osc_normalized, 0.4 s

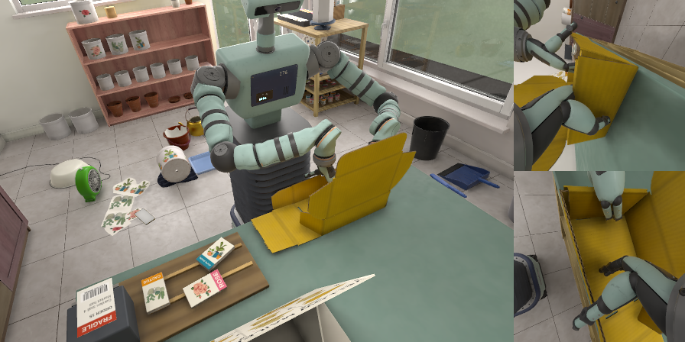R 470 -34 823, -49 -28 -83, 73 39 -56, 81, tips 13 -10 103, 17 87 105, 3 92 105. L 552 116 804, 52 0 -85, -6 100 -3, 4, tips 15 -35 103, 18 -51 104, 4 -52 106. Base. Camera 1093 -465 1467, -75 28 -60, 41 91 -9

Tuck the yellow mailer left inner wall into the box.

[-0.001, -0.003, 0.000, 0.000, 0.000, 0.000, -1.00, 0.000, 0.000, 0.000, 0.000, 0.000, 0.000, 0.001, -0.010, 0.004, 0.000, -0.006, -0.031, 0.008, -0.104, -0.006, 0.85, 0.005, 0.149, 0.076, 0.003, -0.062, 0.020, -0.001, -0.083, 0.038, 0.000, 0.000, 0.000]
